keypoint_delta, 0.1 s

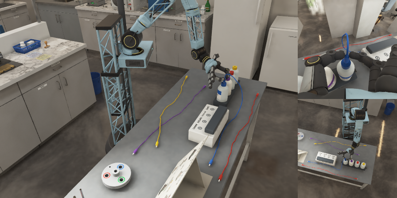R 460 830 1456, 53 38 -75, -82 1 -58, 11, tips 0 -19 158, 30 125 157, 0 15 160, -30 121 160. Base. Camera 1039, -3 55 83, 100 6 0

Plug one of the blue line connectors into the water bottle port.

R499501500497499497505499502t500499500i500500500m500496500r500503497 B500500500
